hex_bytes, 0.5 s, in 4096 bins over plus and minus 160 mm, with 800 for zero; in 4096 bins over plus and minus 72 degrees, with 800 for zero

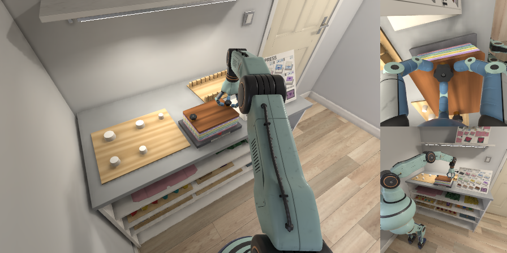R 196 590 727, 1 100 0, -23 0 -97, 43, tips 0 -30 133, 25 15 132, -26 15 133. Base. Head -27 46. Camera 1561, 0 72 69, 100 0 0

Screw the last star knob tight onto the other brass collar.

800800800800800800CEC8008638007957BF80D8657BF7FF800800800800800
